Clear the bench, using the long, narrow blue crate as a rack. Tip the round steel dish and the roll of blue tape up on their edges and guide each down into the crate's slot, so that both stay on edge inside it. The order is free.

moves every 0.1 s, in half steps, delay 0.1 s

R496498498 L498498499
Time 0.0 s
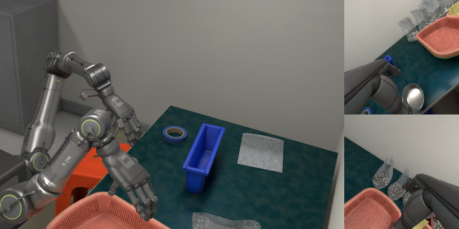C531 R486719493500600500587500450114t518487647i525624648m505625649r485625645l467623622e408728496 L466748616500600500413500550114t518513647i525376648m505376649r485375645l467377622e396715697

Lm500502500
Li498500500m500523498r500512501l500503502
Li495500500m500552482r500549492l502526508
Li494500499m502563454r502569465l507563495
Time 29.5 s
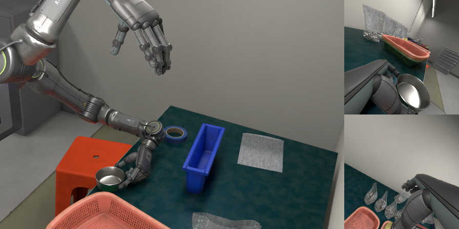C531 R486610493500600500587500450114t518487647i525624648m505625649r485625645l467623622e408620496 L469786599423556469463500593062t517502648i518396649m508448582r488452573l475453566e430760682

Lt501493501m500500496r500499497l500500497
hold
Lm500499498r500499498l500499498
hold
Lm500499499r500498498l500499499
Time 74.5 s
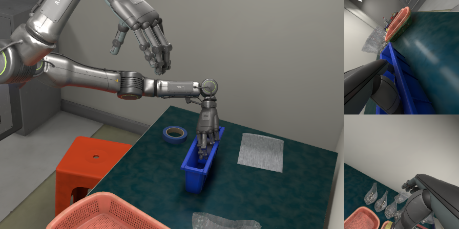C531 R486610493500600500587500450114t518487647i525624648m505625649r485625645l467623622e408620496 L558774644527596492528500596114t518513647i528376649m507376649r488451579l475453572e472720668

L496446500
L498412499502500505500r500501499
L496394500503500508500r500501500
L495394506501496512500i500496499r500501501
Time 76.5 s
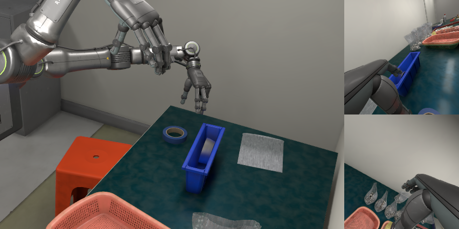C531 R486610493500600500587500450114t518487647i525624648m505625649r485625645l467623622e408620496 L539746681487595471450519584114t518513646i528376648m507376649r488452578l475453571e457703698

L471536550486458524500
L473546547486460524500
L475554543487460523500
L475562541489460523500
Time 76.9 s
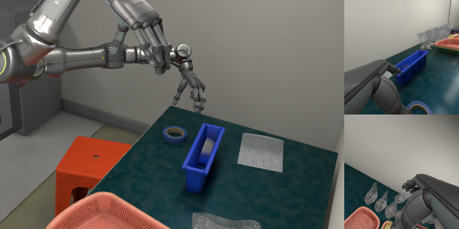C531 R486610493500600500587500450114t518487647i525624648m505625649r485625645l467623622e408620496 L535753689483590459429517568114t518513646i528376648m507376649r488452578l475453571e450704703

L476564540489460523500
L476564540487460523500
L476564540487460523500
L477564538487460523500
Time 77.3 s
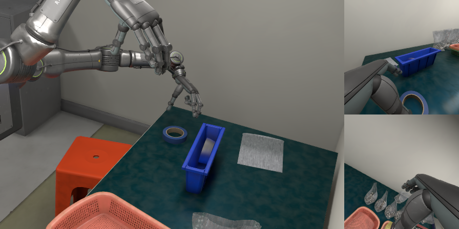C531 R486610493500600500587500450114t518487647i525624648m505625649r485625645l467623622e408620496 L532764696482584448413511548114t518513646i528376648m507376649r488452578l475453571e445709706

L478560536490462522500
L480550528491468518500
L483536521494476513500
L488518512497486507500
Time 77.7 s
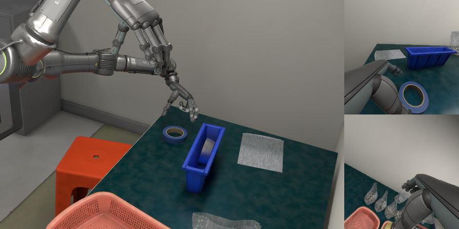C531 R486610493500600500587500450114t518487647i525624648m505625649r485625645l467623622e408620496 L529774701483578439404502528114t518513646i528376648m507376649r488452578l475453571e440715708

hold
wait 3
L496496498
hold
hold
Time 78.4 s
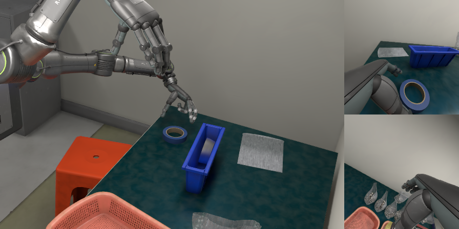C531 R486610493500600500587500450114t518487647i525624648m505625649r485625645l467623622e408620496 L528776703484577438403500524114t518513646i528376648m507376649r488452578l475453571e439716708

hold
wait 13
L495518491
L495542487
L494560479
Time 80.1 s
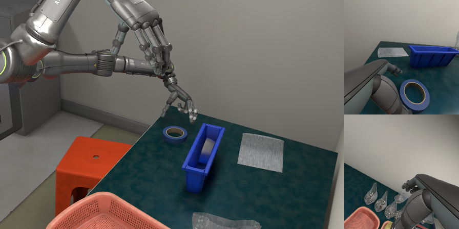C531 R486610493500600500587500450114t518487647i525624648m505625649r485625645l467623622e408620496 L528777702484577438403500524114t518513646i528376648m507376649r488452578l475453571e440718707

L494560475
L492544467
L488524461
L485508462
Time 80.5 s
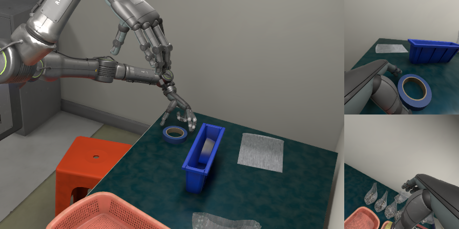C531 R486610493500600500587500450114t518487647i525624648m505625649r485625645l467623622e408620496 L528786699484576438403500524114t518513646i528376648m507376649r488452578l475453571e440723705

L487500467
L490498480
hold
hold
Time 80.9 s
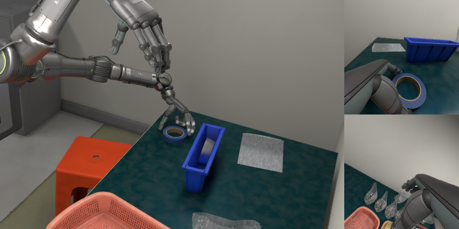C531 R486610493500600500587500450114t518487647i525624648m505625649r485625645l467623622e408620496 L527788693484577438403500524114t518513646i528376648m507375649r488452578l475453571e435723708

Lt500493502i500504501m500502500
Lt500489502i500508501m500506500
Lt500487501i500510500m500509500
Lt500488500i500499500m500511500
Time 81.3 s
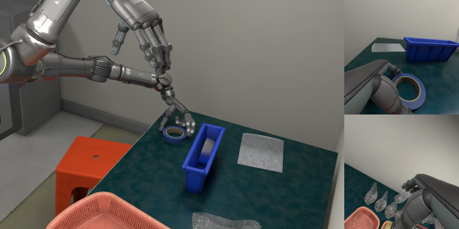C531 R486610493500600500587500450114t518487647i525624648m505625649r485625645l467623622e408620496 L527788693484577438403500524111t518507648i528380649m508377649r488452578l475453571e434723708

Lt500503500m500511500
Lt500502501i500500501m500501501
Lt500493501i500507501m499502501r500500499l500500499
Lt500485501i500508501r500500496l500500497
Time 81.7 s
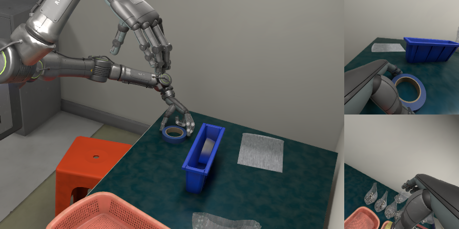C531 R486610493500600500587500450114t518487647i525624648m505625649r485625645l467623622e408620496 L527788693484577438403500524107t518507648i528379649m508385649r488452578l475453571e434723708

Lt500488500l501500497
Lt501491501m500502500r500500496l501499497
Lt501491501r500500497l501499497
Lr500500497
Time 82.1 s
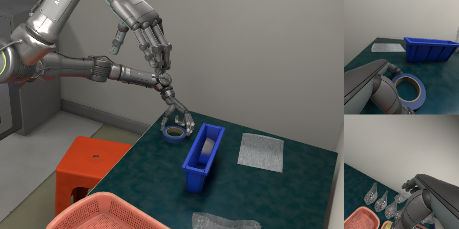C531 R486610493500600500587500450114t518487647i525624648m505625649r485625645l467623622e408620496 L526788693484577438403500524102t517503648i528381649m508384649r488452574l475453567e434723708

Lm499503500r500499497l500500497
hold
hold
L500492496505506498500r499499498l500499498
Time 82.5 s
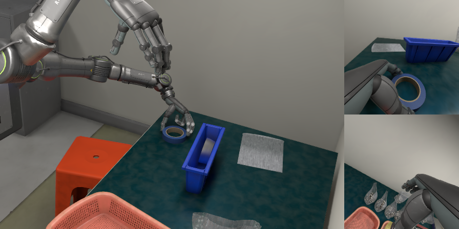C531 R486610493500600500587500450114t518487647i525624648m505625649r485625645l467623622e408620496 L526788693484577438403500524102t518502648i529382649m508384649r489451570l475452564e434723708

L504488491512512497500
L509480486521522494500
L513476482527528491500r500499499
L512472479528532487500
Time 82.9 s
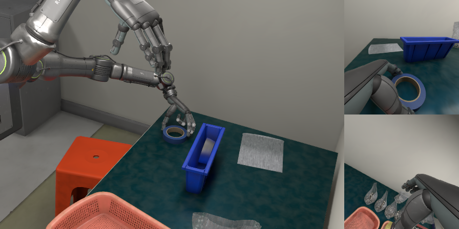C531 R486610493500600500587500450114t518487647i525624648m505625649r485625645l467623622e408620496 L528787692481581445405500532102t518502648i528382649m507384649r488451569l474451562e436722708

L511472477529532485500
L510472476529532485500
L508474475530532484500
L503474475528532483500
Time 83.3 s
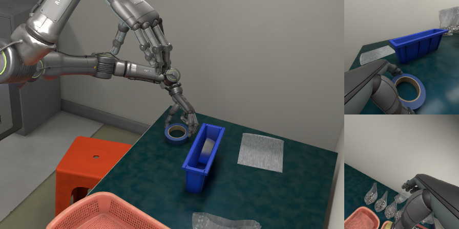C531 R486610493500600500587500450114t518487647i525624648m505625649r485625645l467623622e408620496 L530783689480592466414500551102t518502648i528382649m507384649r488450568l474451562e439718708

L501474474528534480500
L498476472526534479500
L496478471524534478500
L495480473522532477500
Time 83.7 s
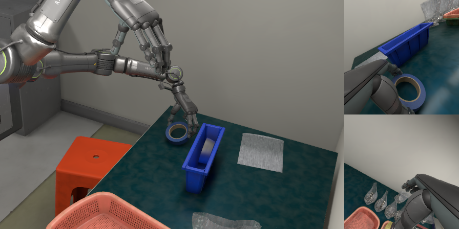C531 R486610493500600500587500450114t518487647i525624648m505625649r485625645l467623622e408620496 L531780686485597483424500565102t518502648i528382649m507384649r488450568l474451562e439715709

L493480474521532475500
L489482472521532475500
L486482473519534474500i498505501m501503500
L483484476518534473500
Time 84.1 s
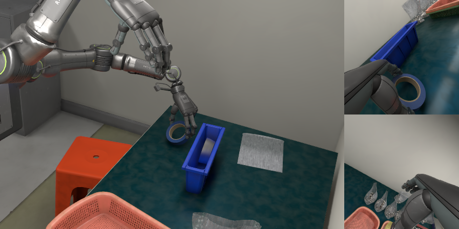C531 R486610493500600500587500450114t518487647i525624648m505625649r485625645l467623622e408620496 L531777681499600499440500580102t518502648i528382649m507384649r488450568l474451562e436710713

L482486478516532472500
L481486480516532472500
L478488481514532471500
L476488481512532470500
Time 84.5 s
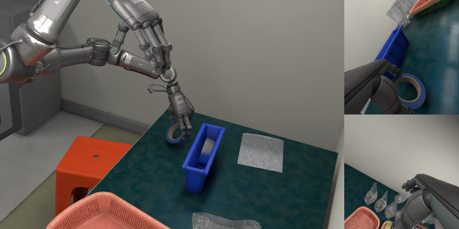C531 R486610493500600500587500450114t518487647i525624648m505625649r485625645l467623622e408620496 L529776678516598508457500590102t518502648i527382649m508384649r488450568l474451562e431705717

L474490485510532469500
L473492487511532468500
L472494489509534469500
L473496491507532468500
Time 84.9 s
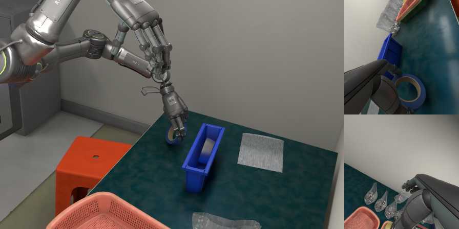C531 R486610493500600500587500450114t518487647i525624648m505625649r485625645l467623622e408620496 L526774676533594509472500596102t518502648i527382649m508384649r488450568l474451562e428699720

L473498496506530470500
L477500498503526475500
L481498498502520481500
L487498498501512489500
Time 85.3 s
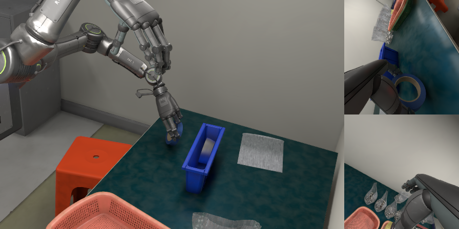C531 R486610493500600500587500450114t518487647i525624648m505625649r485625645l467623622e408620496 L523774675549587505489500599102t518502648i527382649m508384649r488450568l474451562e423694722

hold
L496496500501502498500
hold
Lt499491501i500506501m501503500
hold
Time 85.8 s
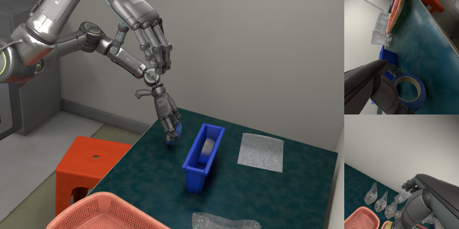C531 R486610493500600500587500450114t518487647i525624648m505625649r485625645l467623622e408620496 L523774675553585504493500600102t518502648i527382649m508384649r488450568l474451562e422693723

L494496499499500502500t499492501
L494498499500500504500t500493501i499505501m500502500r500500501l501500501
L492498498499500511500
L487496498499500515500t500494501i499504501r500500502l501500502
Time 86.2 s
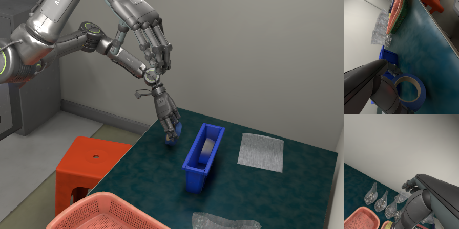C531 R486610493500600500587500450114t518487647i525624648m505625649r485625645l467623622e408620496 L522775675552585504493500600102t517503648i528382649m508384649r488450568l474451562e423693723

L486494497498500519500
L485496499498500521500m500501500r500500502l500501502
L485496499498500521500t501494500
L485498499498500523500r500501501
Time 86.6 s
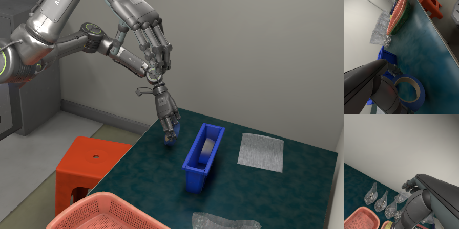C531 R486610493500600500587500450114t518487647i525624648m505625649r485625645l467623622e408620496 L520775674542591503493500600102t516503648i528383649m507383649r488450571l474452565e425694722

L486498502498500521500t502494501i500503500m501502500
L487498500499500520500
L488498501501500516500r500500501
Ll501500501
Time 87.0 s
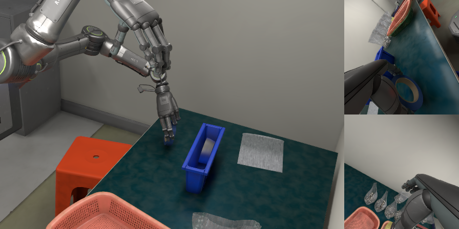C531 R486610493500600500587500450114t518487647i525624648m505625649r485625645l467623622e408620496 L518775674532595502493500600103t517504648i528383649m508383648r488451572l474452565e426696721

Lm500503501
hold
hold
Lt502490501i499506501m500506501
L498496499500500500500t502487501i499507501m500507500r500499497l500499498
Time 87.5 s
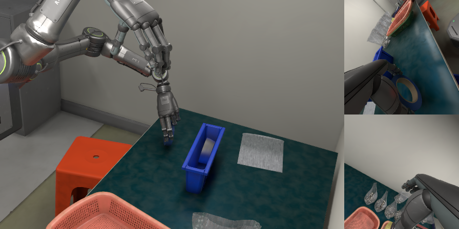C531 R486610493500600500587500450114t518487647i525624648m505625649r485625645l467623622e408620496 L517775674528596502493500600104t517503648i528382649m508382649r488451573l475452566e427697720

L501482494l500499497
L504462487500502500500t501487501r500499497
L512436466500508500500i499507502m501506501r499499497l500499497
L522416446500512500500
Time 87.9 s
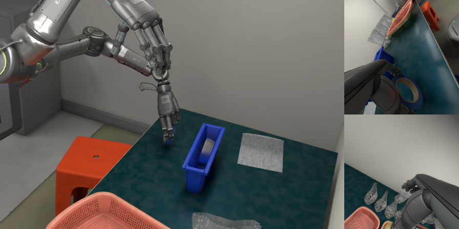C531 R486610493500600500587500450114t518487647i525624648m505625649r485625645l467623622e408620496 L518773674527596502493500600103t519503648i528382649m507383648r488450570l474451563e428696720

L530402430500514500500
L534396421501516498500t499487501i499508501r500499498
L536392417501516498500
L535394415499518497500
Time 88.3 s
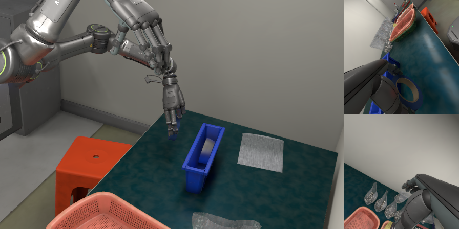C531 R486610493500600500587500450114t518487647i525624648m505625649r485625645l467623622e408620496 L522758663527596500501500600103t519503648i528382649m508383649r488449567l474451561e434692717

L537400414498516499500
L539408410498516499500
L542424405500516500500
L543438398501516498500
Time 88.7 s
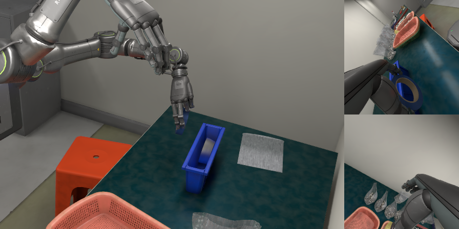C531 R486610493500600500587500450114t518487647i525624648m505625649r485625645l467623622e408620496 L529742649528596497511500599103t518503648i528382649m508383649r488449567l474451561e445696709

L546454391501518498500
L549466386499518497500
L551478380499516497500
L551488382501516498500
